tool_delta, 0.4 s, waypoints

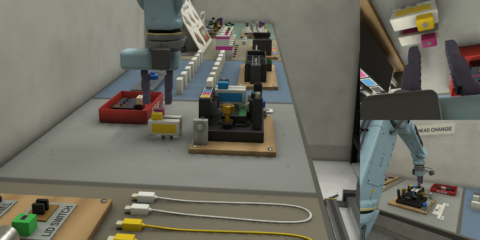R -28 220 936, 0 100 0, -99 0 14, 29. Base. Camera 1141, 0 27 96, 100 1 0

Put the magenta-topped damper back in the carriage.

R500503523500500500500 B500500500
